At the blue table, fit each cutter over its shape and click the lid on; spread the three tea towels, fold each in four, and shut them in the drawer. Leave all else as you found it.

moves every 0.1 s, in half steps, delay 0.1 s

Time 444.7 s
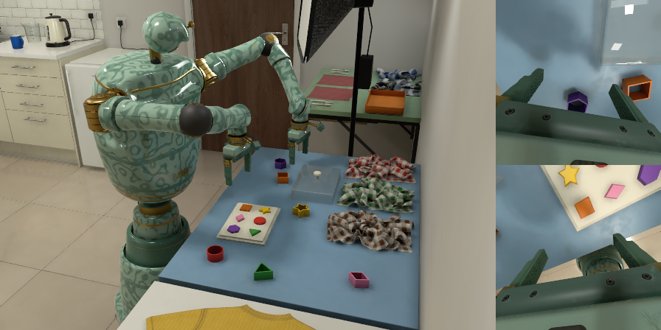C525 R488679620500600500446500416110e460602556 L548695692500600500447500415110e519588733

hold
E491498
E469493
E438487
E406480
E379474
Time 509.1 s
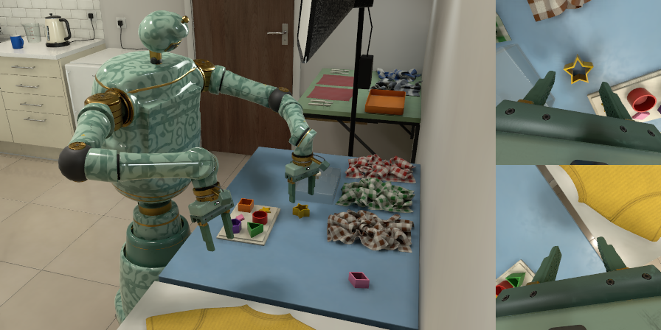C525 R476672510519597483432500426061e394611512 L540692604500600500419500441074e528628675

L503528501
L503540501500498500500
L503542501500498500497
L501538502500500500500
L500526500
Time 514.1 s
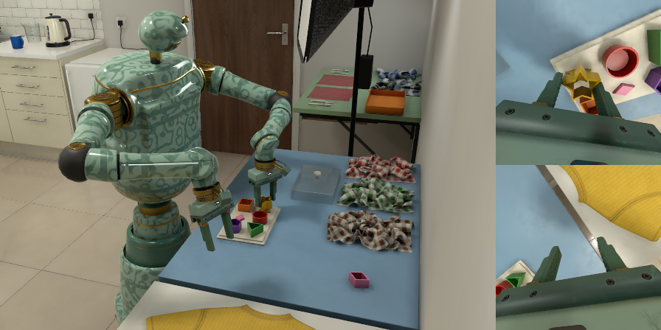C525 R476672510519597483432500426061e394611512 L510696605500600500419500441052e527631675

L501506502
L501504502498498501500
L500504500
L500504500499500498497
L500504500
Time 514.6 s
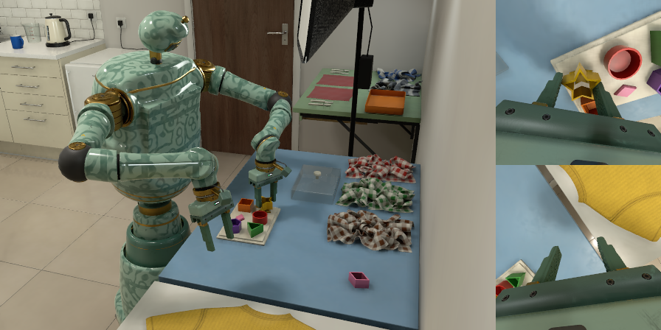C525 R476672510519597483432500426061e394611512 L510697606500600499420499441052e527632675

L498504501500500500500
L498506501
L500506500
L501504502
L501504502
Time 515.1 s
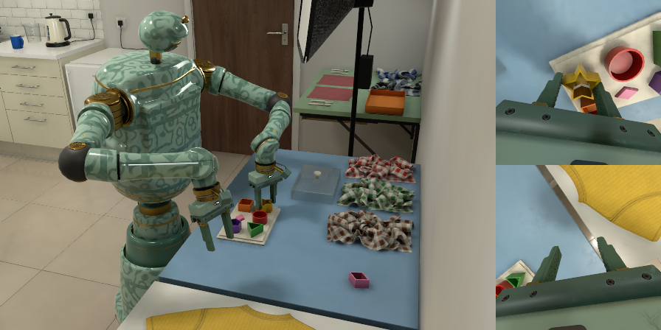C525 R476672510519597483432500426061e394611512 L510699606500600500419500441052e526633675

L498504501
L498504501
L498506501
hold
L498504501
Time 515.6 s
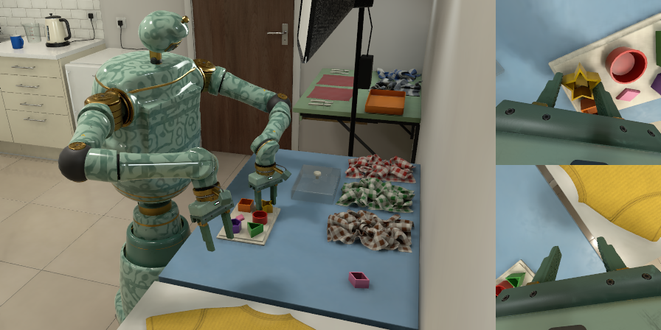C525 R476672510519597483432500426061e394611512 L510701606500600499419500441052e526633675

L498504501
L498504501
hold
L500500500
hold
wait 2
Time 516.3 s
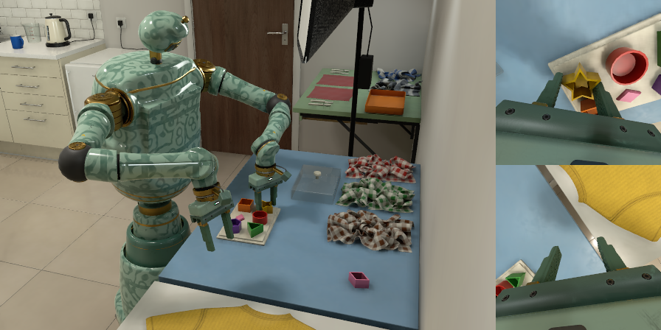C525 R476672510519597483432500426061e394611512 L510701605500600500419500441052e526634675

hold
hold
L499500503500500500509
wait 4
L500498500
hold
hold
hold
L498490501
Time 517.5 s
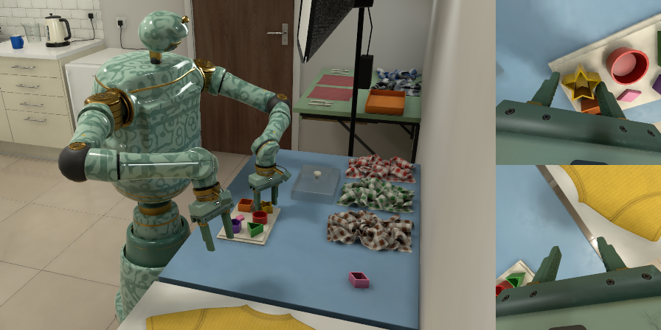C525 R476672510519597483432500426061e394611512 L510701606500600500419500441061e526634675

L498478501
L500458500
L501444504
L509442518500496500500
L519448536500492500500
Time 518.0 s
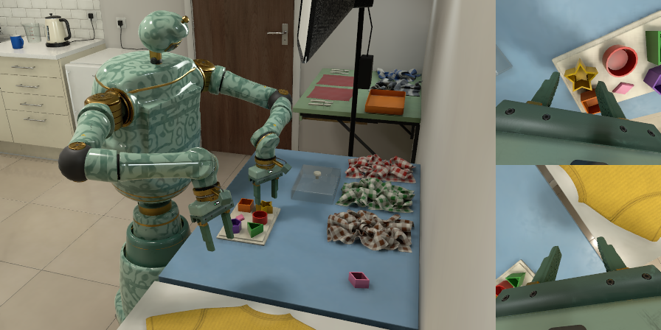C525 R476672510519597483432500426061e394611512 L510693606500600499419500441061e528628676

L530460553500490500500
L537472567502486499500
L541478572503484501500
L541478572501484502500
L539478573500484500500
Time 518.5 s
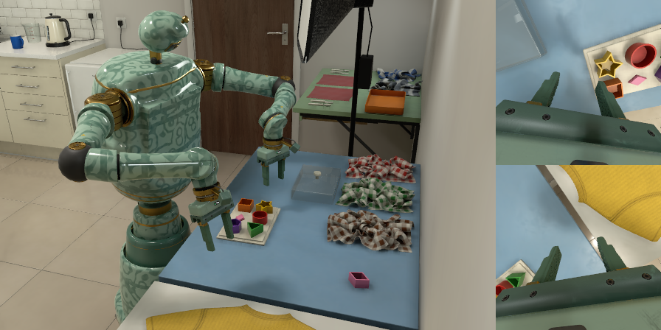C525 R476672510519597483432500426061e394611512 L519683621500600500427500432061e531620691

L540478575502486499500
L541478572502486499500
L541478572500484500500
L541478572500484500500
L538478571502486499500
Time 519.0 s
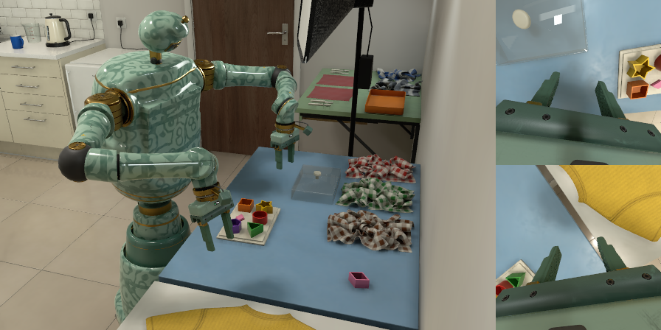C525 R476672510519597483432500426061e394611512 L530677640500600499437500422061e529615713

L532482561502488499500
L525486546501490502500
L518490532500492500500
L509494520
L503496509
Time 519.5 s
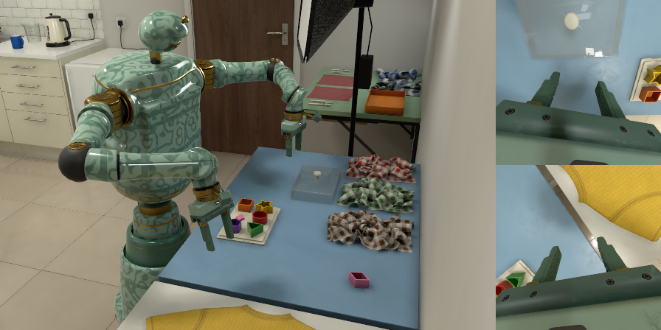C525 R476672510519597483432500426061e394611512 L539672655500600499446500416061e525612726

hold
hold
hold
hold
R501500504502502499500
R503500508508504497500
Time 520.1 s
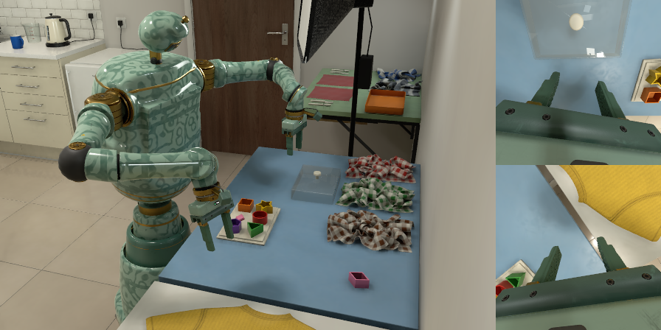C525 R476672510519597483432500426061e394611512 L539672656500600500446500416061e524612727

R504502511511508496500
R506502517517512494500e500500500
R511502524523514492500e500498500
R512500528526518490500e496500499
R515498531530524489500e494502500
